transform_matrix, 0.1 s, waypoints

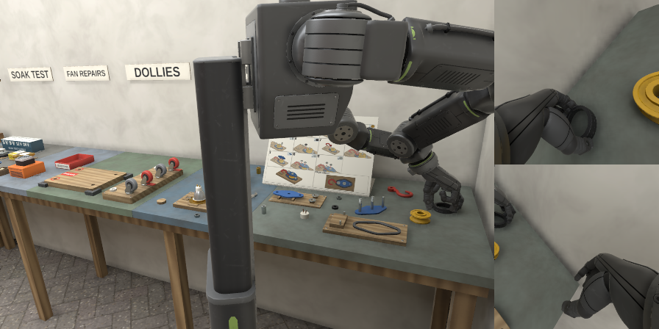R 424 21 139, 0 0 -100, 95 -31 0, 25, tips 12 14 104, 13 65 105, 5 37 62, -8 34 55, -18 32 50. L 592 258 14, 0 0 -100, -76 65 0, 54, tips 13 -11 104, 18 -78 107, 3 -77 105, -10 -74 102, -23 -75 92. Base. Camera -100 -743 543, 6 95 -32, 100 -8 -5
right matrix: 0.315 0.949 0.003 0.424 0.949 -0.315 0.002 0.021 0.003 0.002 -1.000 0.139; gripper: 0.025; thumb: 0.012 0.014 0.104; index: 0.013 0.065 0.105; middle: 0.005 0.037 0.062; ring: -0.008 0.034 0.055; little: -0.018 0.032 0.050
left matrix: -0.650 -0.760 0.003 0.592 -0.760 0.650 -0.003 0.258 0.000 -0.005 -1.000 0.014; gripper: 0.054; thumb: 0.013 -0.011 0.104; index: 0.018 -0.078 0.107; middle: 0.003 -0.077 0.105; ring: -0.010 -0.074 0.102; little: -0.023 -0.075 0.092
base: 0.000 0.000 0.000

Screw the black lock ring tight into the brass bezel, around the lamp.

right matrix: 0.305 0.952 0.000 0.424 0.952 -0.305 0.003 0.021 0.003 -0.001 -1.000 0.139; thumb: 0.012 0.014 0.105; ring: -0.008 0.033 0.055; little: -0.017 0.032 0.048
left matrix: -0.647 -0.762 0.000 0.592 -0.762 0.647 -0.002 0.258 0.001 -0.001 -1.000 0.029; gripper: 0.039; thumb: 0.014 -0.029 0.101; index: 0.017 -0.070 0.107; middle: 0.004 -0.064 0.103; ring: -0.010 -0.073 0.102; little: -0.023 -0.074 0.092
base: 0.000 0.000 -0.001
